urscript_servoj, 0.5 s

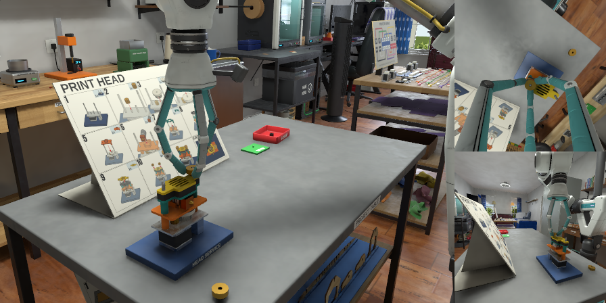R joints 131 -4 -114 81 -50 74 153, 450 195 143, 0 0 -100, -13 99 0, 19, tips 0 -16 198, 14 9 199, -13 8 199. Torso joints 277. Base. Camera -46 624 415, 65 -68 -34, -72 -69 0
servoj([2.2809, -0.0676, -1.9979, 1.4067, -0.8640, 1.2894, 2.6747])
rq_move(227)
set_thumb([0.000, -0.016, 0.198])
set_index([0.014, 0.009, 0.199])
set_middle([-0.013, 0.008, 0.199])
set_torso([0.277])
set_base([0.000, 0.000, 0.0000])

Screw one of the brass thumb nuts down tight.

servoj([2.2257, -0.0502, -1.9284, 1.3979, -0.9398, 1.3406, 2.2562])
rq_move(224)
set_thumb([0.000, -0.017, 0.198])
set_index([0.015, 0.009, 0.199])
set_middle([-0.015, 0.009, 0.199])
